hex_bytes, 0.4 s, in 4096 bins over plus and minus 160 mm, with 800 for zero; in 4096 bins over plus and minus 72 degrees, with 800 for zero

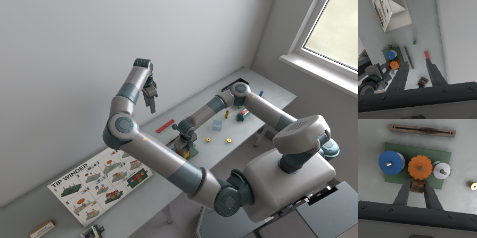R 31 1017 564, 0 100 -1, 78 1 63, 35. L -160 751 698, 0 100 -1, -54 1 84, 50. Base. Camera 1077, -1 77 63, 100 1 0

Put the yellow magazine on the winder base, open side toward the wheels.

80180280D800800800A008008008008008008009BD800800800
